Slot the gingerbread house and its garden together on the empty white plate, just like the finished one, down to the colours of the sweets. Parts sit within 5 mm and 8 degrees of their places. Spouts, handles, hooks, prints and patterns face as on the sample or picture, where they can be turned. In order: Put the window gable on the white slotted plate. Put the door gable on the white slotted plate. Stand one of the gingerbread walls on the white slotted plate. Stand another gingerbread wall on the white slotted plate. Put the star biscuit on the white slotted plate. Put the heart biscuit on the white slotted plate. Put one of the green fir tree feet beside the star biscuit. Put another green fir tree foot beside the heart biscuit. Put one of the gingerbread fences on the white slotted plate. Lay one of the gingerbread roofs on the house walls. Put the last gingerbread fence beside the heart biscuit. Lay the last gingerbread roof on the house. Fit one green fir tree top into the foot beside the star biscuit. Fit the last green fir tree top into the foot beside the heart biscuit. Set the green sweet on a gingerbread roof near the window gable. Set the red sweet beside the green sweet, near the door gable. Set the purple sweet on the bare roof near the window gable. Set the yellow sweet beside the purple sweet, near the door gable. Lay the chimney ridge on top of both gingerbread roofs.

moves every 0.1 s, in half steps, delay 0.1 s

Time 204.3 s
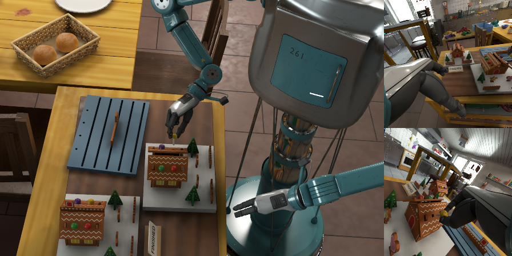C547 R516863583481588457424459450006t515532625i516560625m507544563e506791662 L573841502480587546592500539096t515512623i521394624m504394625e672787511

hold
hold
R499506494502498500500
R501512488504498500500
R501512490504500500500
R499508494
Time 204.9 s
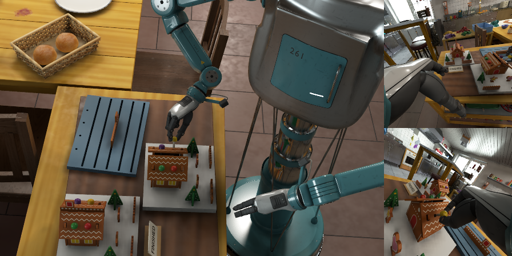C547 R516865581481589458424460449006t515532625i516560625m507544563e506792661 L573841502480587546592500539096t515512623i521394624m504394625e672787511

R499508494
R501508494
R500506496
R500502498
hold
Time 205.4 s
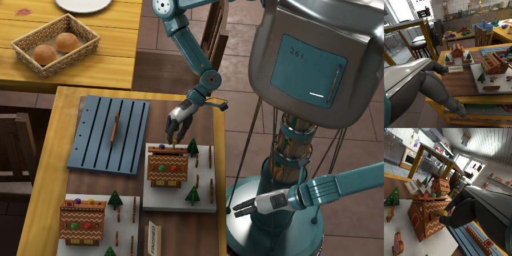C547 R516867580481589459424460449006t515532625i516560625m507544563e507794660 L573841502480587546592500539096t515512623i521394624m504394625e672787511

hold
hold
R500506496500500502500
R499512490
R501514488
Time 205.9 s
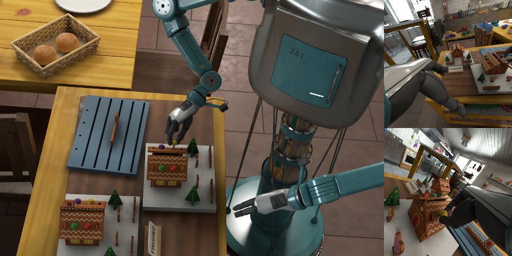C547 R516868579481589459424460449006t515532625i516560625m507544563e507794660 L573841502480587546592500539096t515512623i521394624m504394625e672787511

R501514488
hold
hold
Rt502510497i501492498m500501500
hold
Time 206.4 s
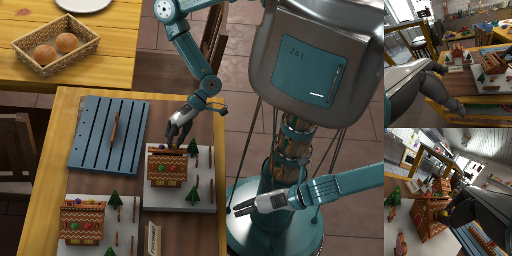C547 R516870577480589459424459449006t515532625i516560625m507544563e508797658 L573841502480587546592500539096t515512623i521394624m504394625e672787511

hold
Rt501505499i501496499
Rt499500500i500499500m500499500
Rt500499500i500501500
Rt500498500i500502500
